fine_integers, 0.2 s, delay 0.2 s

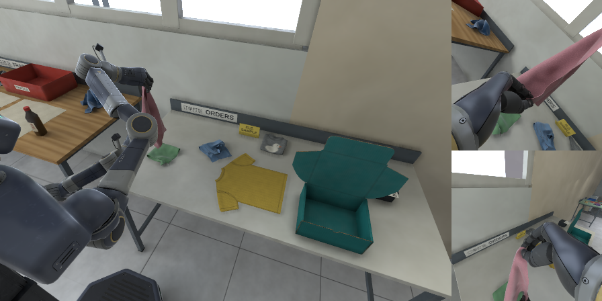R 648 8 471, 60 9 -80, 47 -85 26, 0, tips 15 43 122, 21 55 124, 4 54 125, -12 51 122, -27 53 109. L 611 17 220, 81 -56 -15, -57 -82 0, 0, tips 15 -40 125, 22 -51 126, 4 -48 126, -12 -47 122, -28 -49 109. Base. Camera -116 -610 923, 71 23 -66, 33 -94 4
64843,816,47130,27684,8372,9630,0,1473,4250,12234,2109,5464,12435,421,5367,12452,-1224,5063,12205,-2742,5258,10923,61078,1705,22016,20356,-6311,17410,0,1472,-3982,12535,2179,-5117,12592,407,-4843,12621,-1214,-4707,12153,-2795,-4857,10918,0,0,0

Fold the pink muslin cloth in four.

63760,300,46190,28152,9435,8765,8,1533,4498,12156,2088,5207,12345,419,5442,12452,-1224,5057,12206,-2735,5254,10924,60495,3515,22769,20466,-7809,16412,35,1574,-5151,12167,2060,-4330,12297,445,-4449,12417,-1214,-4699,12154,-2786,-4852,10918,20,24,1
